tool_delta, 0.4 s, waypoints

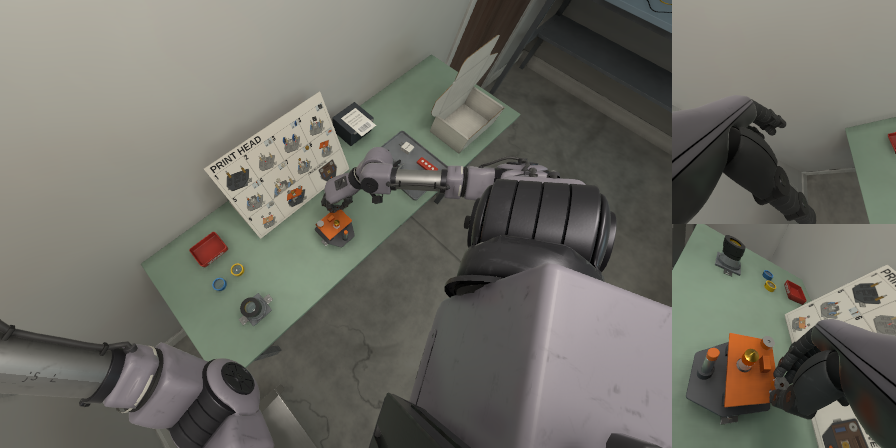R 4 818 389, -2 100 -1, -98 -3 -18, 14, tips 14 31 124, 22 59 125, 5 61 125, -12 43 56, -28 40 51. L -465 415 -7, 0 100 0, 92 0 -40, 96, tips 15 12 123, 26 -105 124, 5 -106 125, -16 -106 122, -40 -102 103. Base. Head -66 68. Camera 1764, 0 93 38, 100 0 0

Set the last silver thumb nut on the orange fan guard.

R500499511500500500486t502511497i499493498m500496498r500500500l500500500 B500500500
